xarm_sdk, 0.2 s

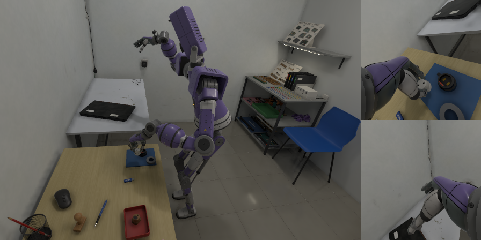R 391 -460 555, 74 8 -67, 31 -92 23, 96, tips 15 -12 123, 21 106 124, 4 106 125, -13 107 122. L 417 181 89, 0 1 -100, -90 44 1, 24, tips 15 -26 124, 24 -64 126, 6 -66 125, -10 -42 56. Base. Camera 432 1118 847, -23 -84 -50, -97 21 10
right.set_servo_cartesian([390.8, -460.4, 554.7, 160.9, -44.7, 32.1])
right.set_gripper_position(850)
right.move_thumb(14.9, -12.0, 123.1)
right.move_index(21.1, 105.6, 124.2)
right.move_middle(3.9, 106.3, 125.3)
right.move_ring(-12.5, 106.7, 121.6)
left.set_servo_cartesian([416.7, 180.6, 89.2, 179.6, 0.6, -116.4])
left.set_gripper_position(209)
left.move_thumb(14.8, -26.4, 123.9)
left.move_index(24.3, -64.3, 125.6)
left.move_middle(6.2, -65.6, 125.3)
left.move_ring(-10.0, -42.3, 56.2)
base.move(0.0, 0.0, 0.0)

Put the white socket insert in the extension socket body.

right.set_servo_cartesian([390.6, -460.3, 554.8, 161.0, -44.7, 32.1])
left.set_servo_cartesian([409.8, 166.5, 90.2, 179.8, 0.2, -134.4])
left.set_gripper_position(77)
left.move_thumb(15.8, -40.6, 120.2)
left.move_index(23.0, -56.6, 123.5)
left.move_middle(6.0, -58.6, 123.0)
left.move_ring(-10.0, -42.4, 56.1)
base.move(0.0, 0.1, 0.0)
